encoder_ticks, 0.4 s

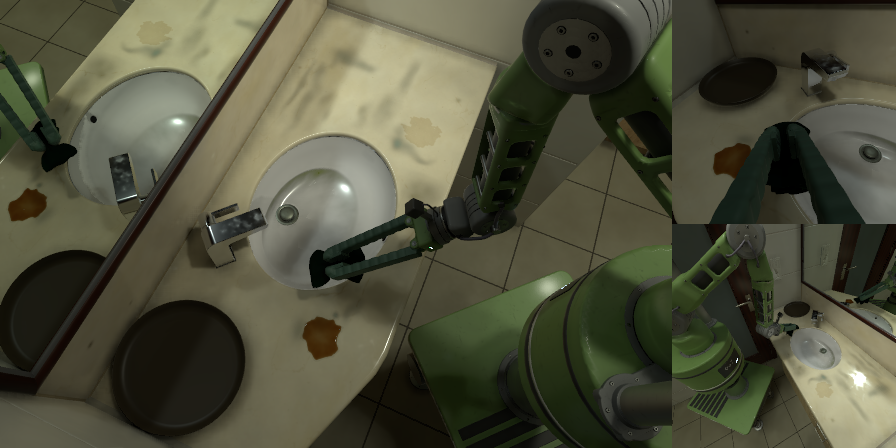R joints -31 55 135 138 60 -8, 420 423 915, 18 78 -60, 97 -22 0, 9. Torso joints 100. Camera 142 559 1824, 36 -17 -92, -37 -93 3
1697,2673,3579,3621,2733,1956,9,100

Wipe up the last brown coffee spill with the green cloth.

1580,2711,3570,3654,2761,1941,6,100
